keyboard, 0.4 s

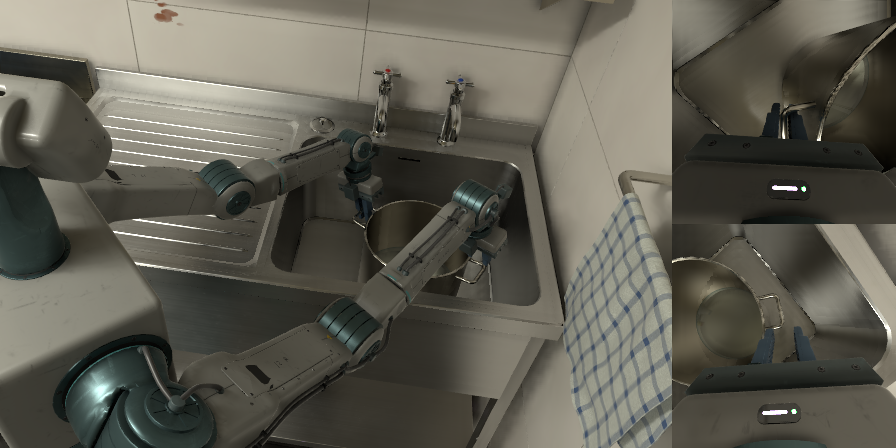R 378 914 874, 31 92 23, 73 -8 -68, 28. L 152 1036 1116, 23 97 -10, 71 -24 -66, 11. Camera 1197, 5 69 72, 100 -7 0

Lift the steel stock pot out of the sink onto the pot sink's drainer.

R> f33 L> a1 s1 x11
